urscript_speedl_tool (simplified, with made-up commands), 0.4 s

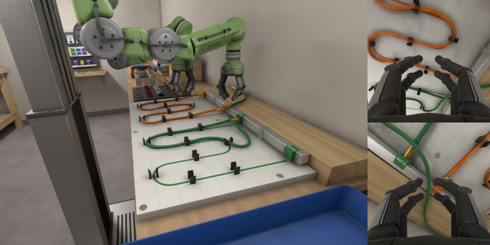R 191 240 816, 0 100 0, -84 0 54, 22, tips 18 -19 147, 18 19 147, -18 18 147, -18 -19 147. L -10 225 875, 0 100 0, 86 0 51, 24, tips 19 20 147, 18 -20 146, -18 -20 147, -18 20 147. Base. Camera 299, -1 40 92, 100 3 0

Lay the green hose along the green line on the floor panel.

right: speedl(in_tool([-0.001, 0.000, 0.007, 0.00, 0.01, -0.01]), a=5)
right: rq_move(212)
right: set_thumb([0.000, 0.000, 0.000])
right: set_index([0.000, 0.000, 0.000])
right: set_middle([0.000, 0.000, 0.000])
right: set_ring([0.000, 0.000, 0.000])
left: speedl(in_tool([0.000, 0.000, 0.000, 0.00, 0.00, 0.00]), a=5)
left: rq_move(207)
left: set_thumb([0.000, 0.000, 0.000])
left: set_index([0.000, 0.000, 0.000])
left: set_middle([0.000, 0.000, 0.000])
left: set_ring([0.000, 0.000, 0.000])
set_base([0.000, 0.000, 0.000])
